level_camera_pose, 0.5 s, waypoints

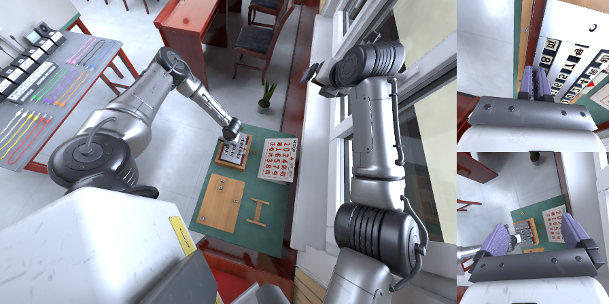R 286 359 372, 5 82 57, 91 19 -36, 94. L -11 767 366, -16 99 5, 95 17 -27, 8. Base. Head 57 68. Camera 876, 0 93 37, 100 0 0
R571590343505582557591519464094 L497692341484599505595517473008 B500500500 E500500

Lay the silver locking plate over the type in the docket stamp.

R572590343 L497692341484599505595517473023
